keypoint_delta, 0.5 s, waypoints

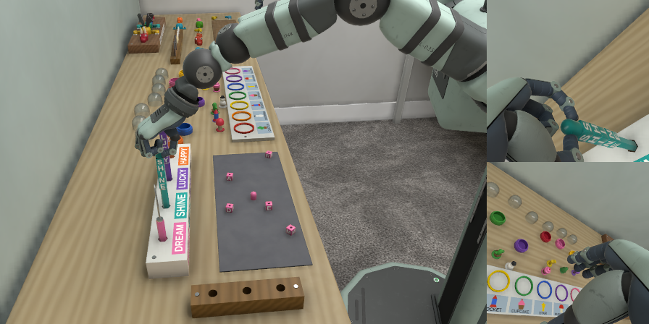R 83 269 1217, 0 100 0, -89 0 46, 81, tips 13 -10 103, 18 89 104, 3 90 105, -11 90 102. L -171 436 691, 0 100 0, 95 0 30, 2, tips 8 -28 90, 21 -48 92, 6 -37 60, -8 -35 53. Base. Camera 600, -1 54 84, 100 1 0

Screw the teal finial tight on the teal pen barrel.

R500500500500500500500500500 L500500500505501501496501498t500503500i501496500m500500500r500500499 B500500500
